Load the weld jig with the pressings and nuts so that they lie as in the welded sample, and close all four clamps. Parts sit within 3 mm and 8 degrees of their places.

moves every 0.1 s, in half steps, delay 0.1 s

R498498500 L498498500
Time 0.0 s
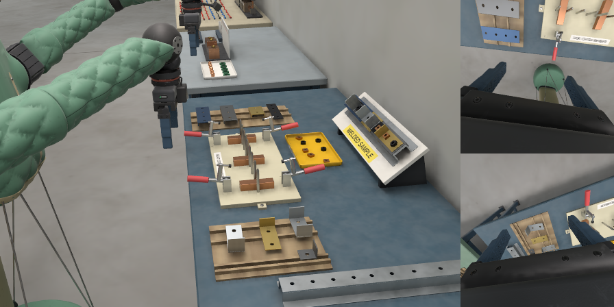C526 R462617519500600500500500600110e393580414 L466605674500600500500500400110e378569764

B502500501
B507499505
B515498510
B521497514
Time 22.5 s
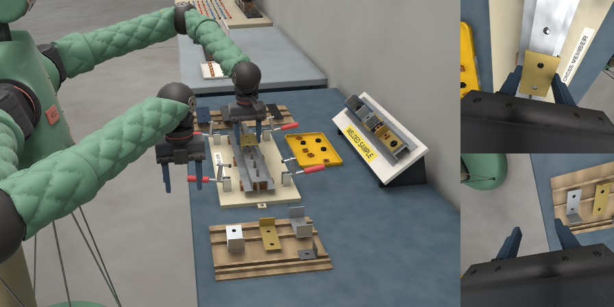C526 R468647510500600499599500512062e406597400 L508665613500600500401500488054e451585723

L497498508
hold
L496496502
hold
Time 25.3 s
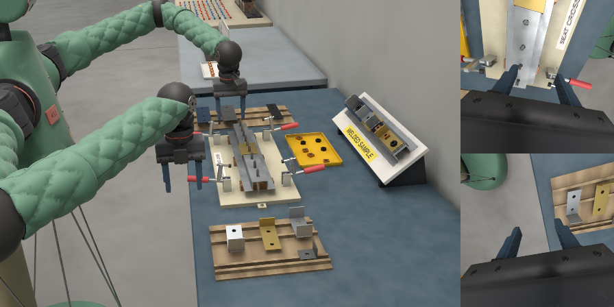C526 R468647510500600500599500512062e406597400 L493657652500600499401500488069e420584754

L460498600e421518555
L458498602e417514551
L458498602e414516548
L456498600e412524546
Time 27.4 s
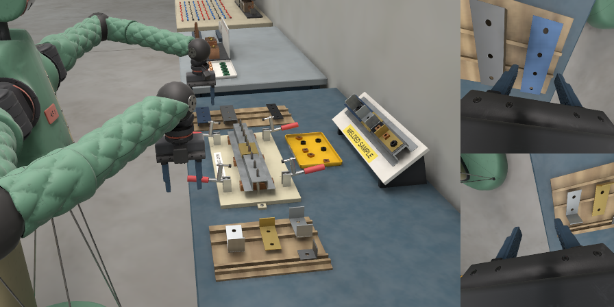C526 R468647510500600499599500512062e406597400 L466670718500600500401500488069e357601781

L499498494
hold
hold
L498496500
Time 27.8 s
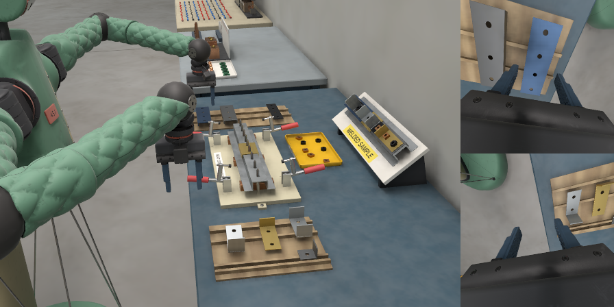C526 R468647510500600499599500512062e406597400 L466670717500600500401500488069e357601780

hold
L498504500
L498520500500502500500
L498536500
L498546500e519500496
L498542500
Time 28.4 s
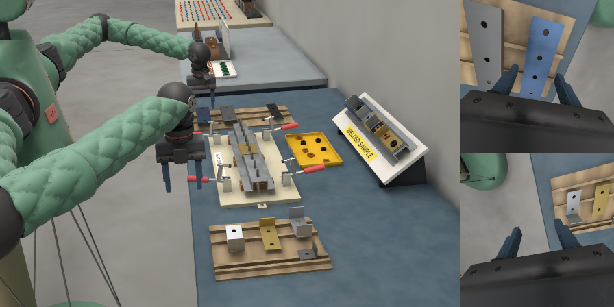C526 R468647510500600499599500512062e406597400 L466675718500600500401500489069e358602780

L498528500
L498516500
hold
hold
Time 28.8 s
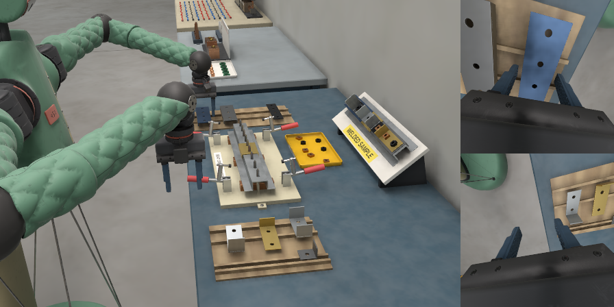C526 R468647510500600499599500512062e406597400 L466682718500600500401500489069e359603780

L498498498500500500460
L498498498500500500460
L498498500500500500460
L498496500
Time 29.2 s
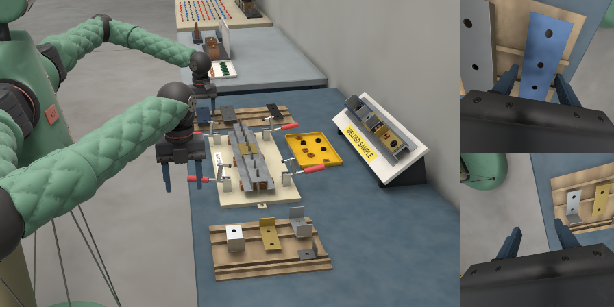C526 R468647510500600499599500512062e406597400 L466682718500600500401500489054e359603780

L498496500500500500490
L498496500500500500490
L498496500500500500490
hold
L498496498
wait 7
L496478500
L496458498
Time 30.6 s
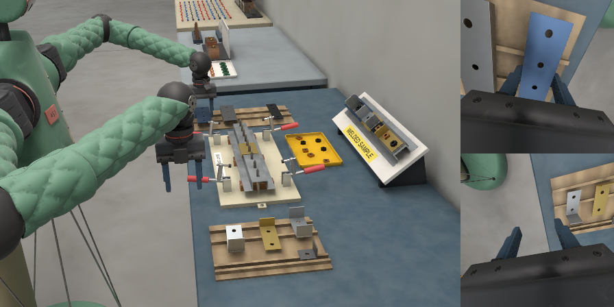C526 R468647510500600499599500512062e406597400 L466682718500600499401500489054e358603780

L498434496
L503414492
L511404477
L521410458e549470492
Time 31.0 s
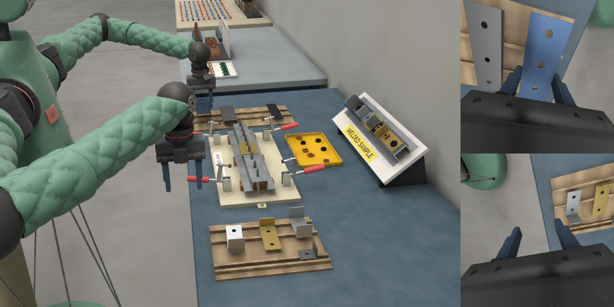C526 R468647510500600499599500512062e406597400 L466670717500600499401500489054e357601780

L534434434e578464485
L544458417e595460479
L547480411
L547488407
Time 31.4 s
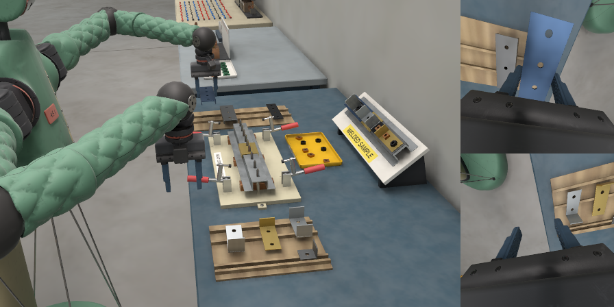C526 R468647510500600499599500512062e406597400 L475656702500600500401500489054e376593776

L545496409
L545496409e606476458
L548494405e608476452
L549494407e605478448
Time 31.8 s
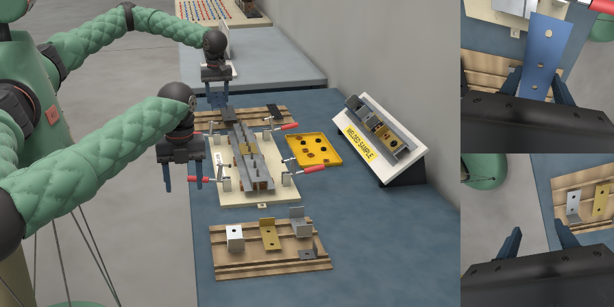C526 R468647510500600499599500512062e406597400 L485656682499600500401499489054e397588768

L547496409
L547496409
L547496407e601490433
L545502413e593490432
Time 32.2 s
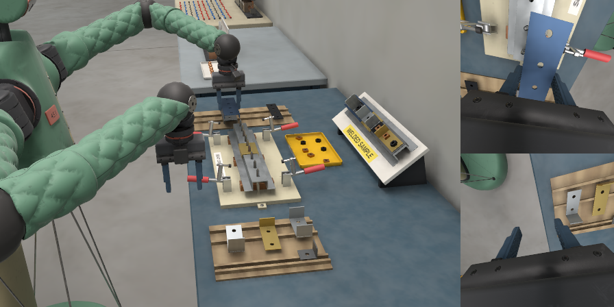C526 R468647510500600499599500512062e406597400 L496656662499600500401499489054e417584756

L539514422e582498437
L531528441
L516534468
L503532492
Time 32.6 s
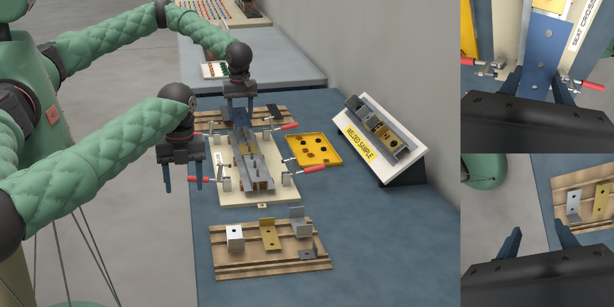C526 R468647509500600499599500512062e406597400 L504661646499600500401499489054e430585746

L497518506
L495504505
hold
hold
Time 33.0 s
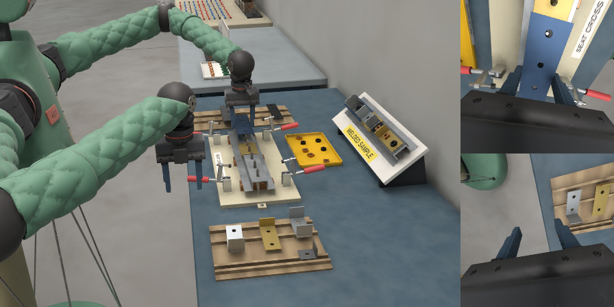C526 R468647510500600499599500512062e406597400 L505665646500600499401500489054e430587746

hold
hold
L498496504
L497496506
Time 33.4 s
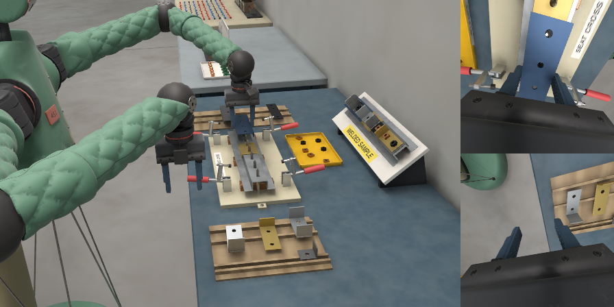C526 R468647509500600499599500512062e406597400 L505665646500600500401500489054e430587746

hold
hold
hold
L500506502
L500516502500500498500
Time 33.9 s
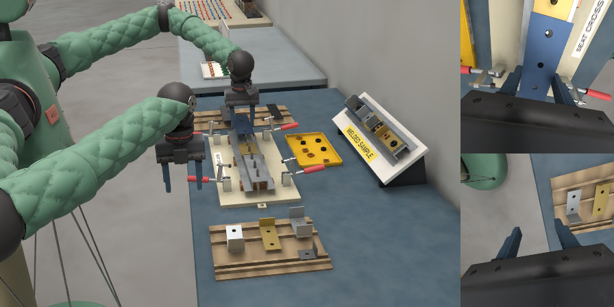C526 R468647510500600499599500512062e406597400 L505665646500600500401500489054e430587746

L500520502
L498520502
L496522502
L498522502500500500512e511508491
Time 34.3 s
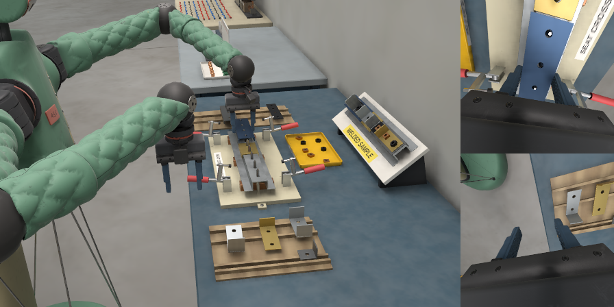C526 R468647510500600499599500512062e406597400 L505669646500600500401500489054e431589746

L498514502e511508491
Le509506493
hold
hold
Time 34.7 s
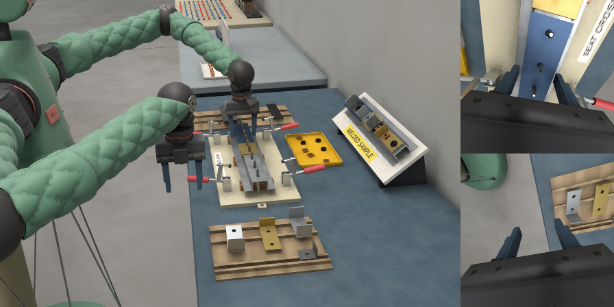C526 R468647510500600499599500512062e406597400 L505673646500600500401500489066e431590746

hold
L500482502
L498462504500496500500
L497444506500478500500
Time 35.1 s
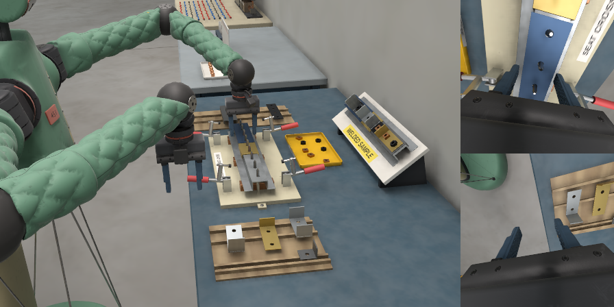C526 R468647510500600499599500512062e406597400 L505671646500600500401500489066e431590746

L495440511500458500500
L492456531500442500500e480480514
L488476551500434500500e471488521
L487488563500432500500e464498528
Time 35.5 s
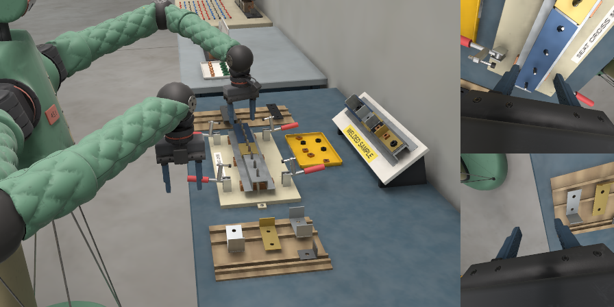C526 R468647510500600500599500512062e406597400 L504660653500600500414501450066e425584750

L486492565500432500500e464504528
L486496569500428500500e462504528
L486498569500430500500e460508530
L486498571500430500500e458508529
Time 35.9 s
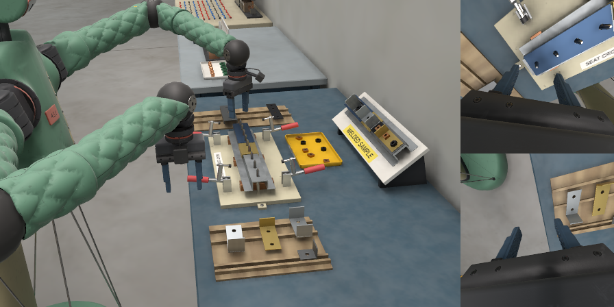C526 R468647510500600499599500512062e406597400 L501660667501600500450501414066e415585758

L483498573498430500503e459504525
L484498571498430500500
L486496569500432500500
L486498571500432502500
